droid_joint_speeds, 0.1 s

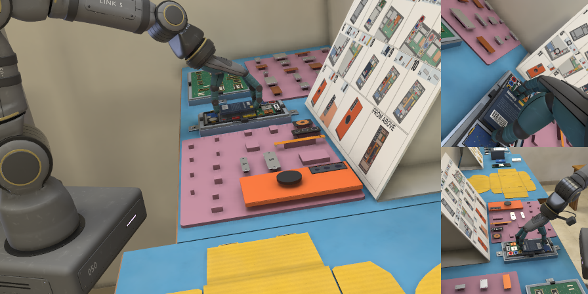R joints -39 -4 5 117 -25 35 40, 383 269 36, 1 0 -100, 94 35 1, 66, tips 13 0 105, 17 79 106, 3 80 105. Torso joints 368. Base. Camera 667 -633 352, -32 86 -39, 95 28 -14

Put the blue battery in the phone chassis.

[0.01, -0.01, -0.01, 0.05, 0.03, -0.08, 0.00, 0.36, 0.000, 0.000, 0.000, 0.000, 0.000, 0.000, 0.000, 0.000, 0.000, 0.000, 0.000, 0.000, 0.00]
